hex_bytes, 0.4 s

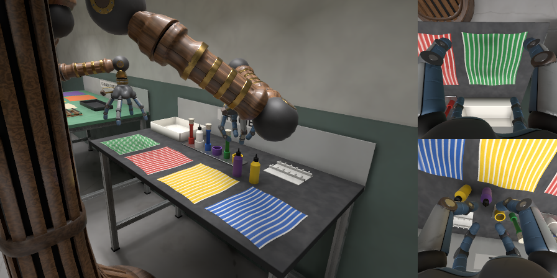R 135 347 1026, 7 100 6, -16 -5 99, 62, tips 0 -41 179, 41 0 179, 0 41 179, -40 0 179. L -450 360 1361, 0 100 0, -100 0 1, 195, tips 0 110 179, 110 0 179, 0 -110 179, -110 0 179. Base. Camera 529, 1 33 94, 100 -2 0

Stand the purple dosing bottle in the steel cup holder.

7E17A98D388F8D9A19AE0800800800800800800800800800800800800800800800800800800000800800800800800800800800800800800800800800800
